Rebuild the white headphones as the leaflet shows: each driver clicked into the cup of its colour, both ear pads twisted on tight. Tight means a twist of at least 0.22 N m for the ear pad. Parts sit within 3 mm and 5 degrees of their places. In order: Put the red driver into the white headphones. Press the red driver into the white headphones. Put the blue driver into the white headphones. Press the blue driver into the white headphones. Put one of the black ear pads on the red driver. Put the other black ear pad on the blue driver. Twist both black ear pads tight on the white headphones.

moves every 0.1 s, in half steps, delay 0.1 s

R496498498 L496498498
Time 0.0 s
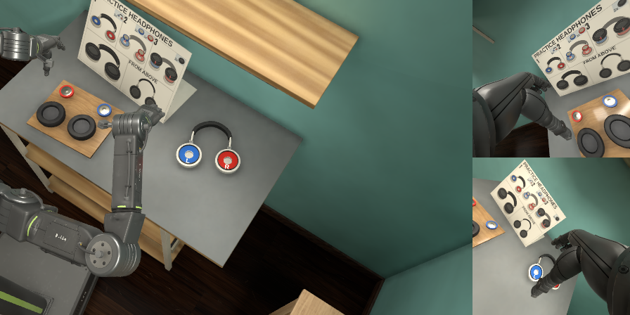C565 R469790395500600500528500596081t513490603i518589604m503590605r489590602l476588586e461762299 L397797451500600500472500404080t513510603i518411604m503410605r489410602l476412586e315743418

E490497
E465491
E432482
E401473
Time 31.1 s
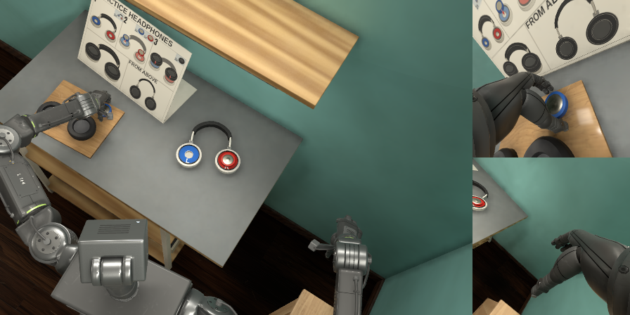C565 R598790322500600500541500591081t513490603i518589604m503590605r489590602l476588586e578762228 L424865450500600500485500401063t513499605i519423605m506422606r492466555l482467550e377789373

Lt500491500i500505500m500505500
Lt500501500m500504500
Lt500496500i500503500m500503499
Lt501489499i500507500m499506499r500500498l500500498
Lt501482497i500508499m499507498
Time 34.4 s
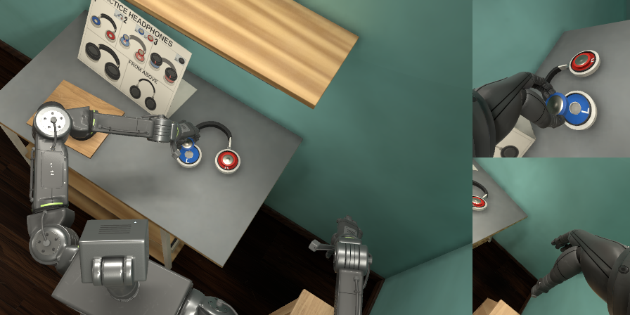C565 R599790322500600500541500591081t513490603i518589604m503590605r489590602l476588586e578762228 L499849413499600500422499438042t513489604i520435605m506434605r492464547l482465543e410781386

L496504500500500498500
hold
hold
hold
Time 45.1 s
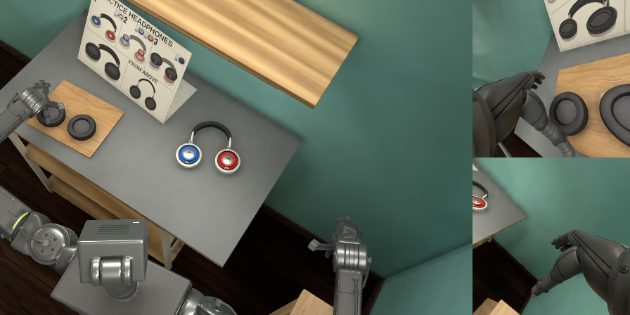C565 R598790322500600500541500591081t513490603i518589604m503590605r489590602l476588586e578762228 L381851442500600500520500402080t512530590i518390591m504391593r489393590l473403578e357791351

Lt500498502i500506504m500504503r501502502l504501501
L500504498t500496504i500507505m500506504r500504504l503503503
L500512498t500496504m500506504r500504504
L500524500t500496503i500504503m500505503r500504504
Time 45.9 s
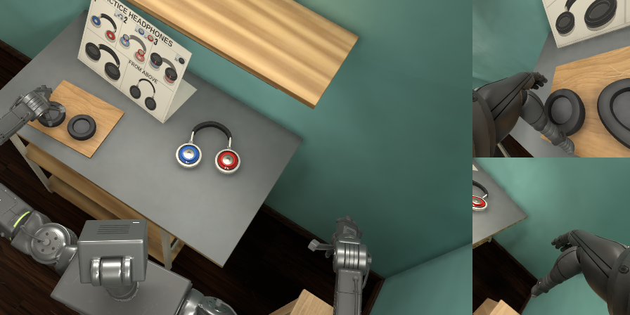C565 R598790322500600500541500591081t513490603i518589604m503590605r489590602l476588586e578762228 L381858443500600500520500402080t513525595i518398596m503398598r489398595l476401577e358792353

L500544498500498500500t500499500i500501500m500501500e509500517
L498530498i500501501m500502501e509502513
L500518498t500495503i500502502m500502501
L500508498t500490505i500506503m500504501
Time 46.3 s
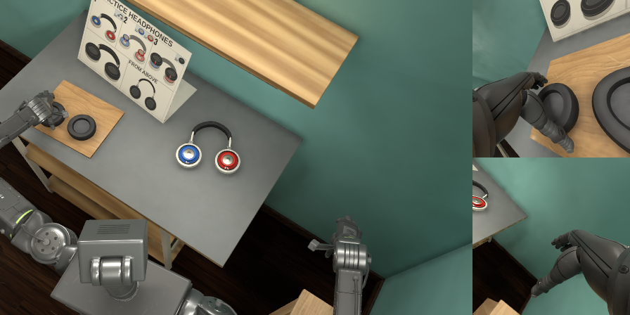C565 R598790322500600500541500591081t513490603i518589604m503590605r489590602l476588586e578762228 L381865443500600499521499402080t513523596i518400597m503399598r489398595l476401577e360792355

Lt500489505i500506502
Lt500504498i500496498m500497499
hold
hold
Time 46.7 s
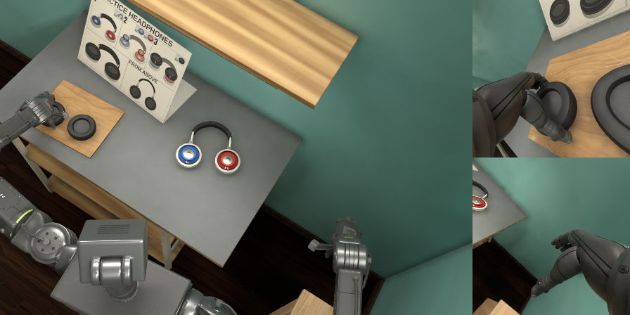C565 R598790322500600500541500591081t513490603i518589604m503590605r489590602l476588586e578762228 L381866443500600499521500402080t513517599i518402598m503400598r489398595l476401577e360792356

Lt500499502i500505503m500505504r500506504l500504504
Lt500490506i500511507m500511507r500512507l500509508
Lt500489506i500512507m500512506r500512506l500511508
Lt500491504i500513505m500513504r500512503l501509506
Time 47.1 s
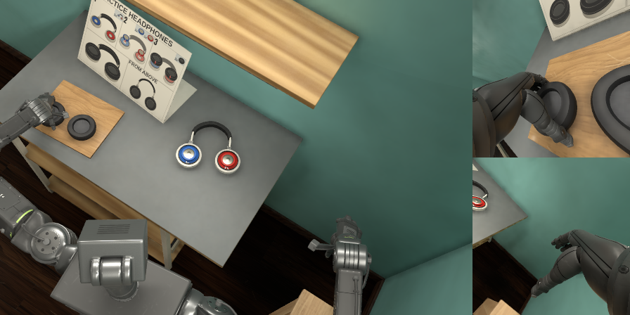C565 R598790322500600500541500591081t513490603i518589604m503590605r489590602l476588586e578762228 L381866443500600499521500402080t513516601i518406602m503406603r489406600l476407582e360792356

Lt500497501i500505502m500507501r500511501l501509505
Lt500489503m500499499r500503501l500503502
Lt499480505i500505501m500499499
Lt499474505i499509502m500501500
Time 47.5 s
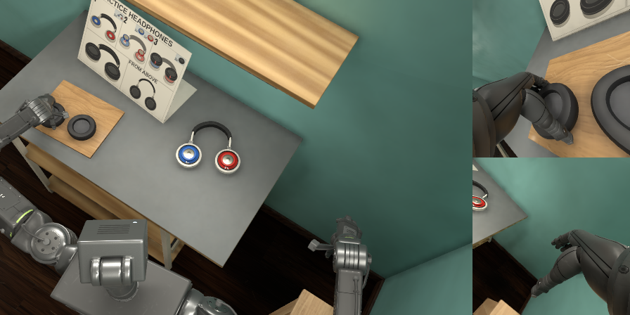C565 R598790322500600500541500591081t513490603i518589604m503590605r489590602l476588586e578762228 L381866443500600500521500402080t513514602i518409604m503410604r489413602l477416588e360792356

Lt499478504i499510503m500505501r501504501
Lt499480504
L500494498i500511504
L500482498m501506501
L500462498
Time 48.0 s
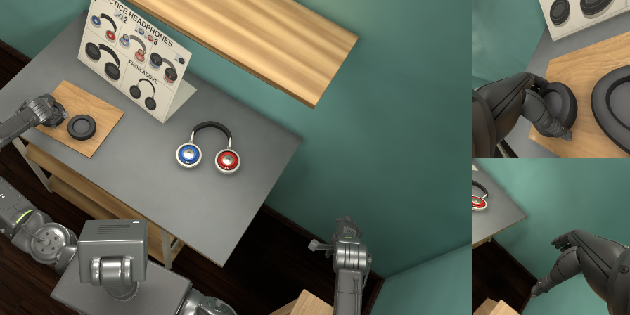C565 R598790322500600500541500591081t513490603i518589604m503590605r489590602l476588586e578762228 L381866443500600499521499402080t513512603i518408603m503409604r489411602l476415587e360792356

L500438498
L510424495
L529424490
L557442483500502500500
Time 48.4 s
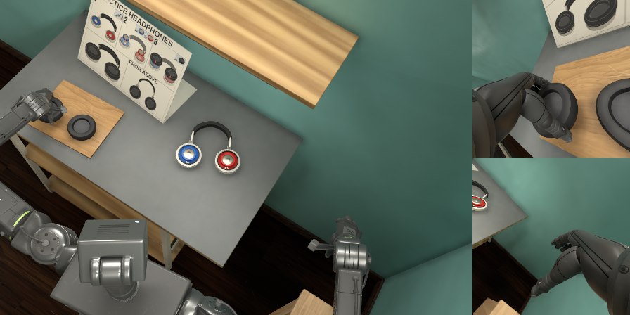C565 R598790322500600500541500591081t513490603i518589604m503590605r489590602l476588586e578762228 L382855443500600500521500402080t513513602i519409604m504409604r490412602l476415587e358791353

L588464475i498510503m500504501r500504501
L612480470
L626490467500502500500
L630494465
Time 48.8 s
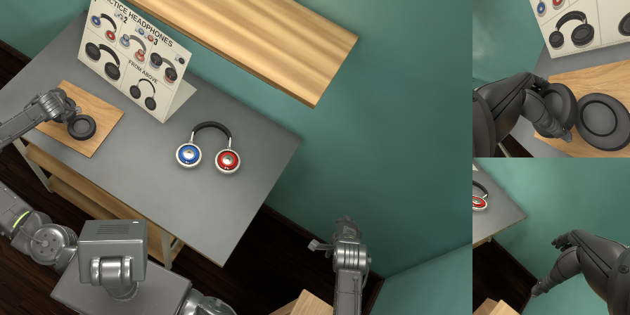C565 R598790322500600500541500591081t513490603i518589604m503590605r489590602l476588586e578762228 L398849439500600500520500402080t513513602i518409604m503410605r489412602l476415587e359790354

L632496464e543484551
L632494464e553476557
L632494466500502498500
L630494465
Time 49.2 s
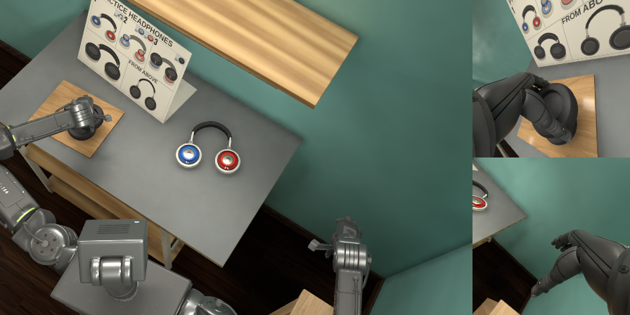C565 R598790322500600500541500591081t513490603i518589604m503590605r489590602l476588586e578762228 L421848433500600500520500402080t513513602i518409604m503410605r489412602l476415587e365788363

L630494465
L630496464498502500500
L632496464498504500500e595474560
L632496464e611458557
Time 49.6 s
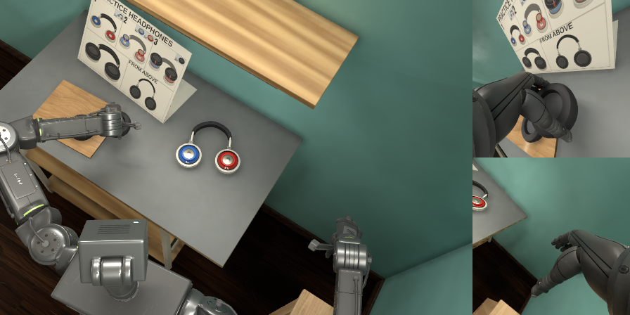C565 R598790322500600500541500591081t513490603i518589604m503590605r489590602l476588586e578762228 L444848427500600500519500402080t513513602i518409604m503410605r489412602l476415587e378785373

L630494464e619446549
L628494463e628444539
L628494463500502500500e634450530
L630494465e637458520
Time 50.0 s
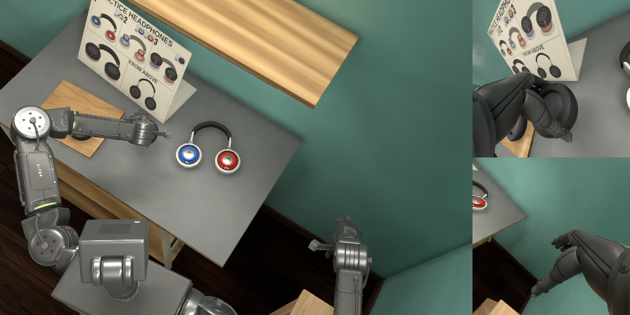C565 R599790322500600500541500591081t513490603i518589604m503590605r489590602l476588586e578762228 L467847421500600499518499402080t513513602i518409604m503410605r489412602l476415587e398777383

L630494465e640462508
L630494465500502498500e638470498
L628494463e637476488
L628494463e634480478
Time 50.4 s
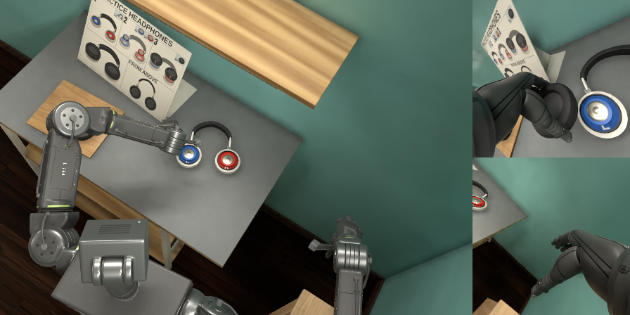C565 R599790322500600500541500591081t513490603i518589604m503590605r489590602l476588586e578762228 L490847416499600499517499401080t513513602i518409604m503410605r489412602l476415587e422770385

L628494465502504498500e630498473
L626494465e620514471
L622494467e612526468
L606496470
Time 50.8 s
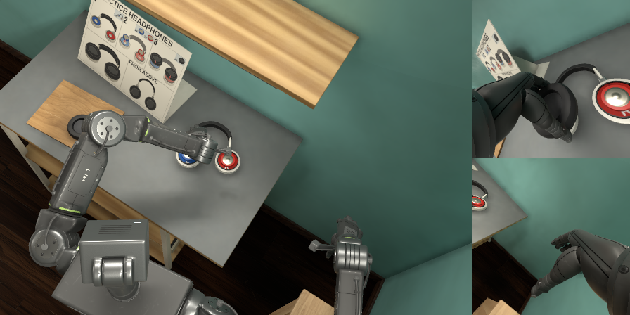C565 R599790322500600500541500591081t513490603i518589604m503590605r489590602l476588586e578762228 L513846410499600500515500401080t513513602i518409604m503410605r489412602l476415587e445769381

L579496477
L547500485
L520504493
L504508498
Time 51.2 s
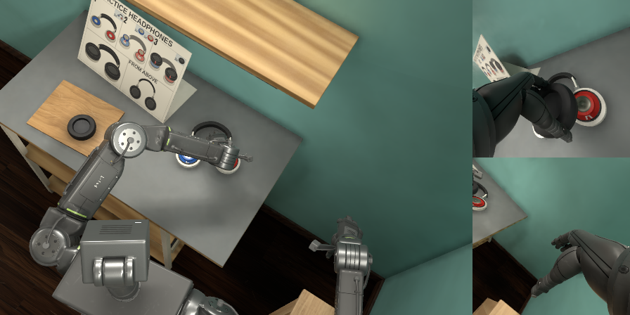C565 R599790322500600500541500591081t513490603i518589604m503590605r489590602l476588586e578762228 L526846406500600500515500401080t513513602i518409604m503410605r489412602l476415587e458773376

L498508500i499509502m501504500r501504501
hold
hold
hold
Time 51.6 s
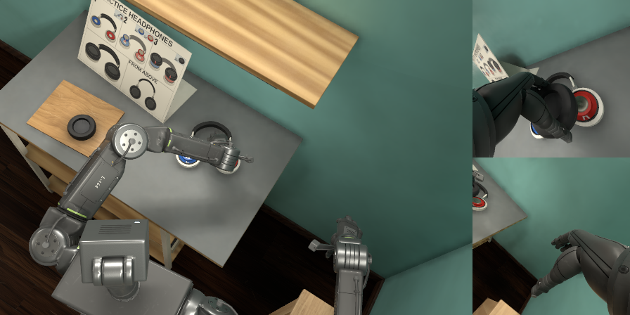C565 R599790322500600500541500591081t513490603i518589604m503590605r489590602l476588586e578762228 L527847406500600500515500401080t513514602i518409604m503410604r489412602l476415587e459774376

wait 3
L496500500
L494500500
hold
L494498500
hold
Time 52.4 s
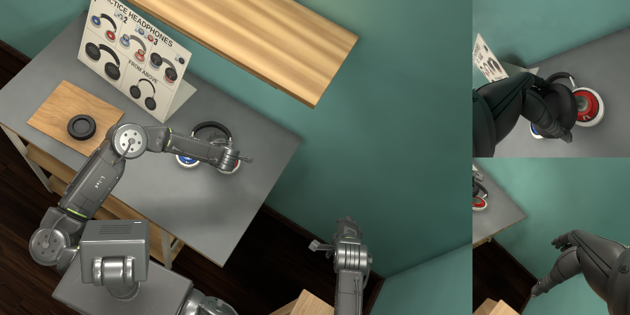C565 R599790322500600500541500591081t513490603i518589604m503590605r489590602l476588586e578762228 L526847406500600500515500401080t513514602i518409604m503410604r489412602l476415587e459774376

hold
hold
L506504500
L514512501e514526497
L530526504e524554495
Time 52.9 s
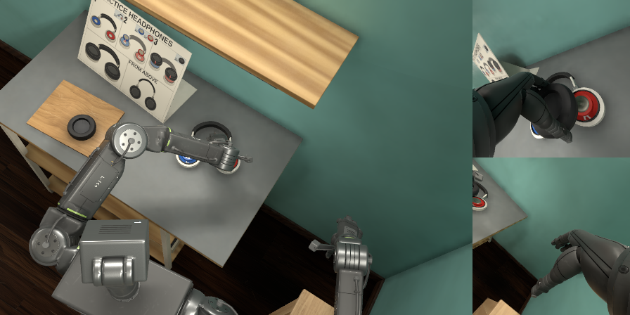C565 R599790322500600500541500591081t513490603i518589604m503590605r489590602l476588586e578762228 L526847406500600500515500401080t513514602i518409604m503410604r489412602l476415587e459774376

L540536506500502498500e526570494
L540542506e529574490
Re502500504 L532542504502500496500e527570488
L520538501e519558489
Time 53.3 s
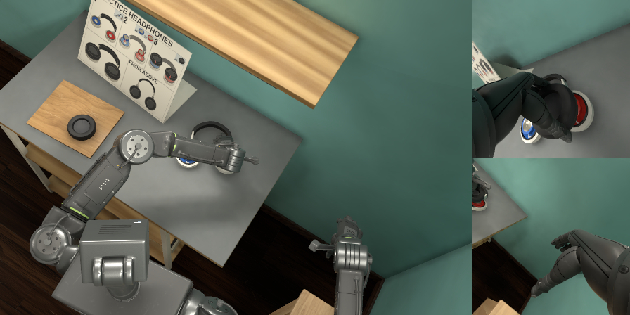C565 R599790322500600500541500591081t513490603i518589604m503590605r489590602l476588586e578762228 L533853408500600500514500401080t513514602i518409604m503410604r489412602l476415587e464784375

L508532500502500498500e512544493
L500528500e506536496
L498524498e504528496
L498518498e500528498
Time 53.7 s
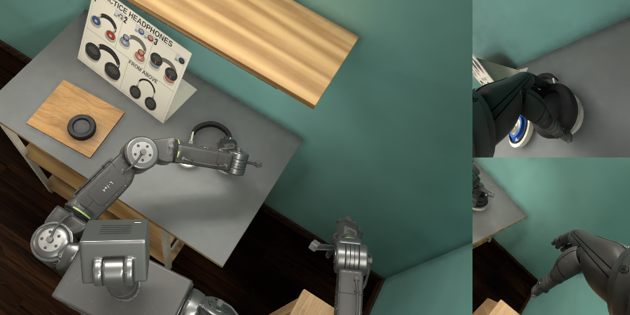C565 R599790322500600500541500591081t513490603i518589604m503590605r489590602l476588586e578762228 L536859408501600500514500401080t513514602i518409604m503410604r489412602l476415587e466793374

L498512498
Li499507502
hold
hold
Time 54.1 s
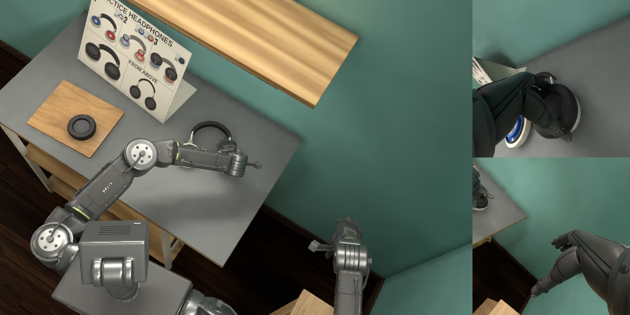C565 R599790322500600500541500591081t513490603i518589604m503590605r489590602l476588586e578763228 L536861408501600501514500401080t512513602i518410604m504410604r489412602l476415587e466796374

L498510498500512500500e488514505
L498510496500528500500e475512515
L498510496500548500500e459504524
L498510494500564500500e450496529
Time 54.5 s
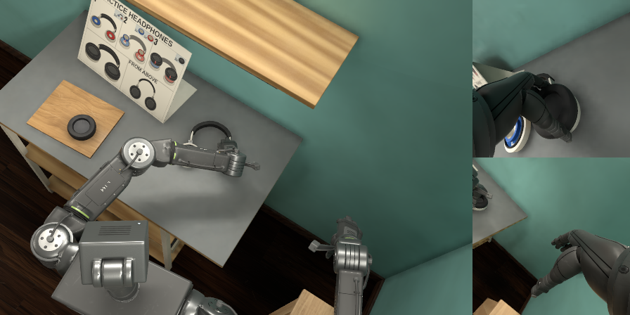C565 R599790322500600500541500591081t513490603i518589604m503590605r489590602l476588586e578762228 L536861408501600501505501400080t512513602i517410604m503410604r489412602l476415587e464796375

L496510494500574500500e446498531
L496510494500576500500e440502529
L496510494500578500500
L496510494498578500500
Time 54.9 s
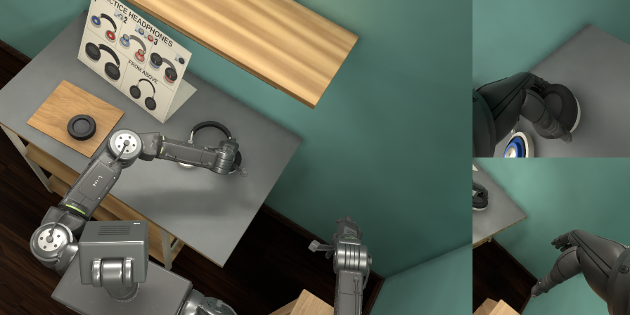C565 R599790322500600500541500591081t513490603i518589604m503590605r489590602l476588586e578762228 L536861407501600500463501407080t512513602i517410604m503410604r489412602l476415587e455795380

L496510494498578500500
L494510494498578498500
L494510496500578498500e465502512
Re500500500 L494510496500578498500t501478505i500506502m501504501e473504508
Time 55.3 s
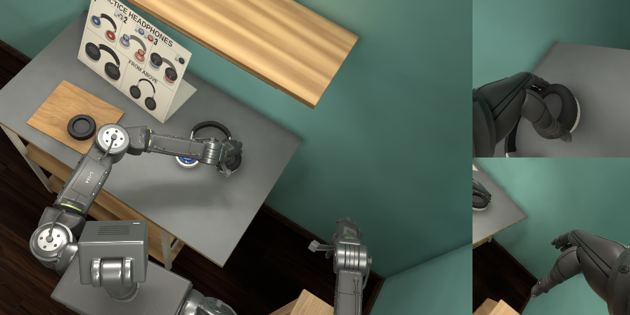C565 R599790322500600500541500591081t513490603i518589604m503590605r489590602l476588586e578762228 L536861406501600499426500433080t512513602i517410604m503410604r489412602l476415587e446796383

L494508496500578500500
L494508496498578500500
L494510498498578498500
L494510498498578498500
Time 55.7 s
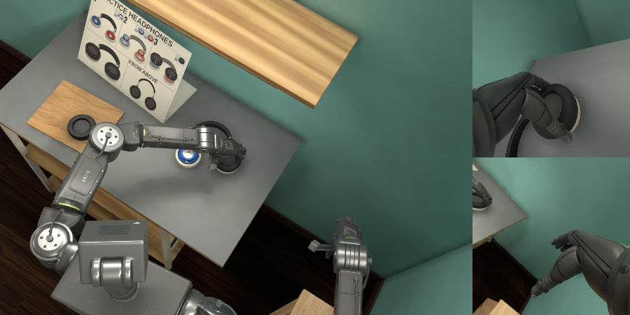C565 R599790322500600500541500591081t513490603i518589604m503590605r489590602l476588586e578762228 L535861405500600499404499473080t512514602i517410604m503410604r489412602l476415587e442797385

L494510498500578498500
L494510496500576498500
L494510496498564498500
L494508496498550498500
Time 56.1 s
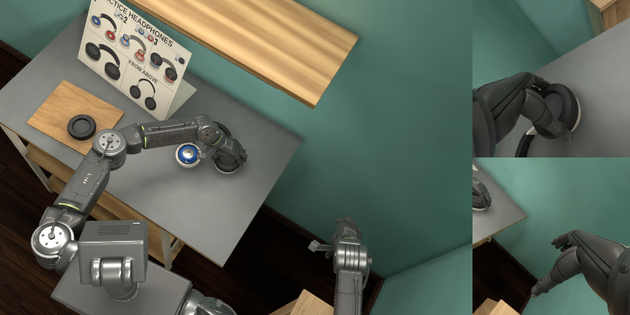C565 R599790322500600500541500591081t513490603i518589604m503590605r489590602l476588586e578762228 L534861405500600499402500518080t513514602i517410604m504410604r489413602l476415587e445804383

L496508496498532498500
hold
L498508498500506500500
L498508498
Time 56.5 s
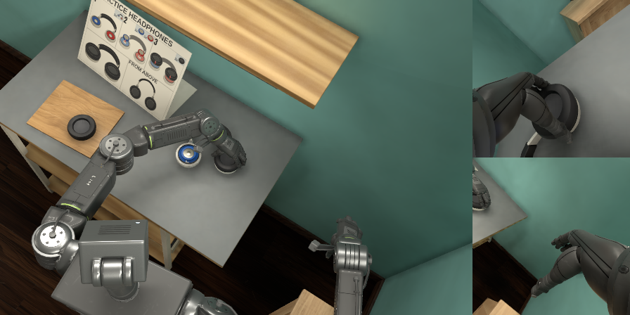C565 R599790322500600500541500591081t513490603i518589604m503590605r489590602l476588586e578762228 L534861405500600498406501535080t513514602i517411604m504410604r489413602l476415587e449807381

hold
Lt499483504i500503501m500503500r500502501
L498506498t500494502i500501500m500501500r500501500
L498504498t500501500i500499500m500499500r500499500
L498498498t500501499i500498499m500498499l500498499
L496486500t500499501i500499500m500499500l500499499
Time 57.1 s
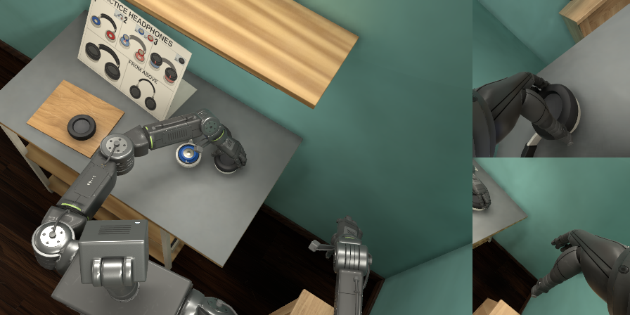C565 R599790322500600500541500591081t513490603i518589604m503590605r489590602l476588586e578762228 L534862405500600498407500536080t513516601i517410604m503410604r489412602l476415587e450807381

L494464500t500499500i500498499m500499499r500499500l500499499
L490446501500498500500t500503498i500495497m500496498r500496499l500496497e487468511
L472440502500490500500t500507495i500489493m500490494r500488494l500489493e457464520
L447446509500482500500t501507495e428462526
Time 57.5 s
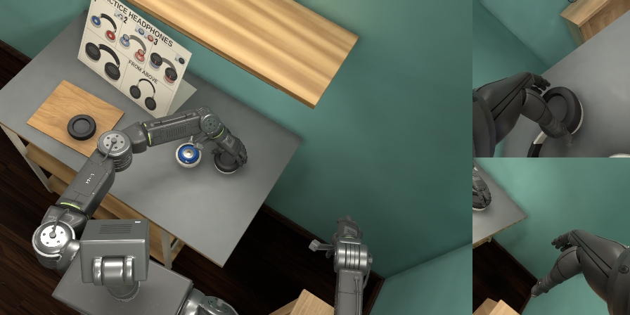C565 R599790322500600500541500591081t513490603i518589604m503590605r489590602l476588586e578762228 L533856405500600498406500535080t513518600i517407602m503406602r489409602l476412585e448804382

L413462517500472500500t500505497r500492495l500493494
L387480521500462500500t500501499m500498499r500496497l500496497
L370492525500456500500t498500500m500499500
L364498524500454500500t499499499e360476504
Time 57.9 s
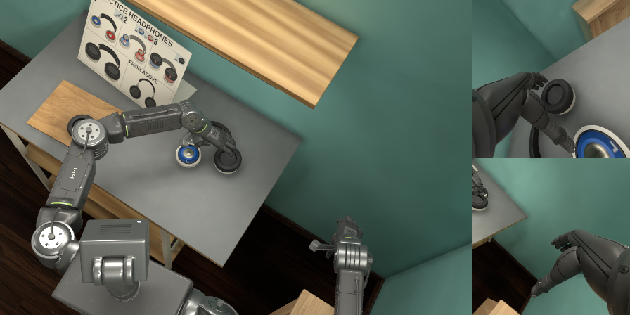C565 R599790322500600500541500591081t513490603i518589604m503590605r489590602l476588586e578762228 L519850408500600499402500518080t513523597i517399597m503399598r489398595l476402578e431798387

L364498524500454500500
L364498524500454500500
L364498526500454502500
L364500528500454502500
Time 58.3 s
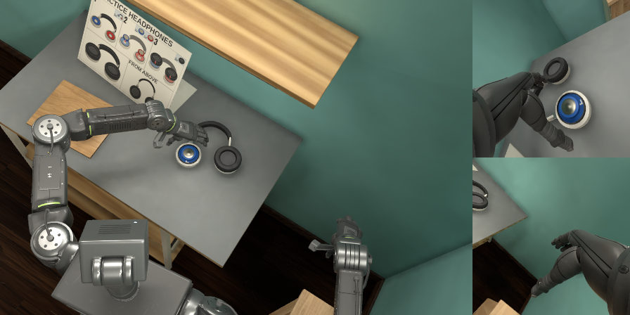C565 R599790322500600500541500591081t513490603i518589604m503590605r489590602l476588586e578762228 L496849413501600500401501490080t512522596i517398597m503398598r489398595l476401577e407794386

L364500528500454502500t501501500
L364500526498452500500e395484452
L364498526498452500500
L364498526498452500500
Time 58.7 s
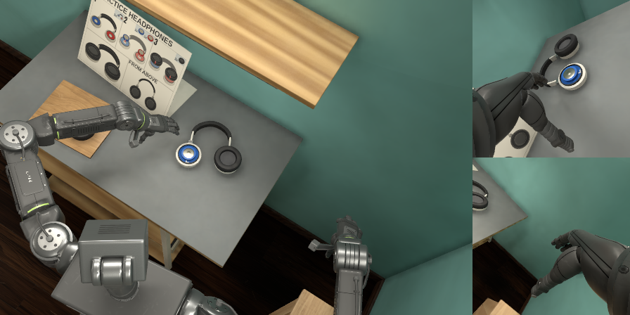C565 R599790322500600500541500591081t513490603i518589604m503590605r489590602l476588586e578762228 L472849418501600500407501462080t513523596i517398597m503398598r489398595l476401577e387793379

L364498526500454502500
L364500526500454502500
L366500526500454502500
L366498526500454502500
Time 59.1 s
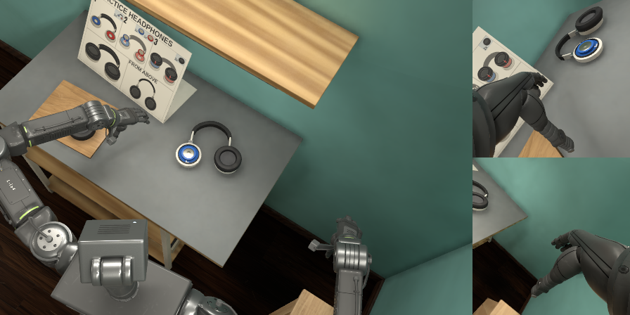C565 R598790322500600500541500591081t513490603i518589604m503590605r489590602l476588586e578762228 L449849423501600500422500438080t513523596i517398597m503398598r489398595l476401577e371792368

L366498526500454502500
L366498526500454502500
L370500525500454502500
L378500523500458502500
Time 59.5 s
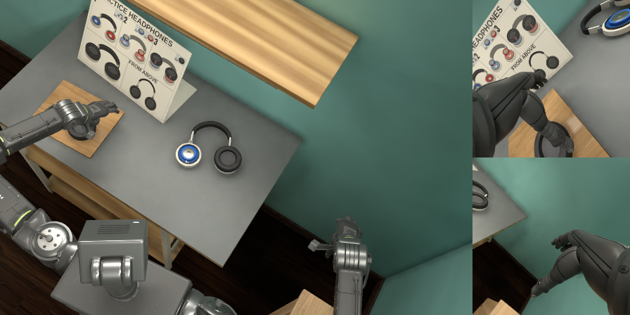C565 R598790322500600500541500591081t513490603i518589604m503590605r489590602l476588586e578762228 L426849427500600500442500419080t513523596i517398597m503398598r489398595l476401577e361792358

L403498518500466500500
L431498514500476500500
L464504506500486500500
L484508501
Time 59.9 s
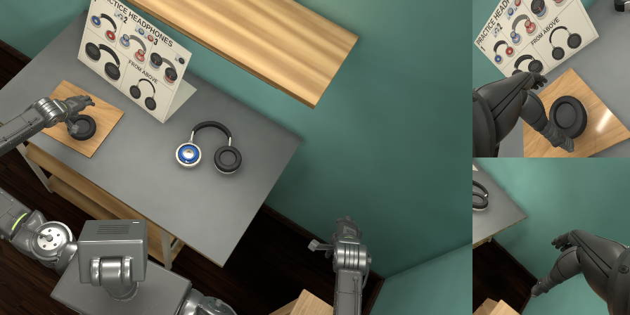C565 R598790322500600500541500591081t513490603i518589604m503590605r489590602l476588586e578762228 L410849431501600499459500409080t513523596i517398597m503398598r489398595l476401577e356792351

L496510500
hold
L500502498
hold
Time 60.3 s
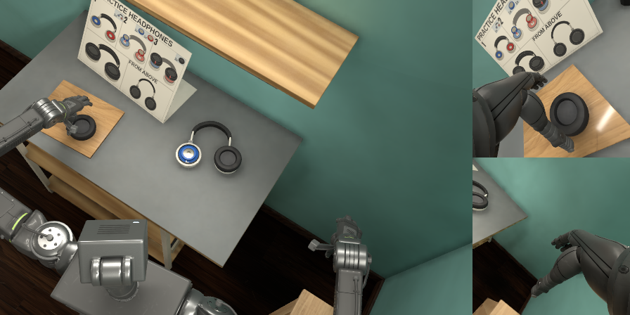C565 R598790322500600500541500591081t513490603i518589604m503590605r489590602l476588586e578762228 L409851431500600499460499408080t513523596i517398597m503398598r489398595l476401577e356792350

hold
hold
L500500498
L502500498
hold
L502498498
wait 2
L500510498
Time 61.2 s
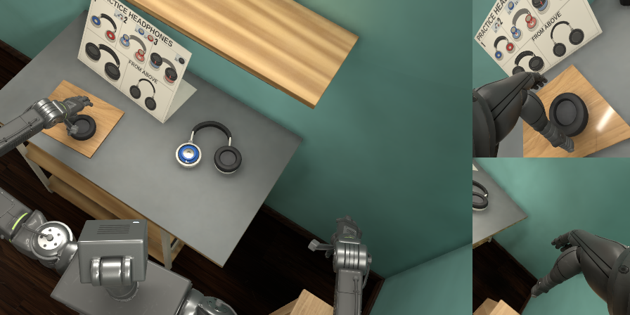C565 R598790322500600500541500591081t513490603i518589604m503590605r489590602l476588586e578762228 L409851431500600499460499408080t513523596i517398597m503398598r489398595l476401577e356792350

L500522498
L500544498
L500558498
L500564498
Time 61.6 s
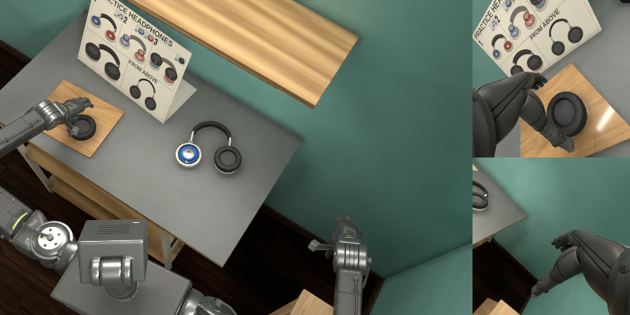C565 R598790322500600500541500591081t513490603i518589604m503590605r489590602l476588586e578762228 L409854431500600499460499408080t513523596i517398597m503398598r489398595l476401577e357792351

L498558498
L500540498502500500500
L498524498
L498512498
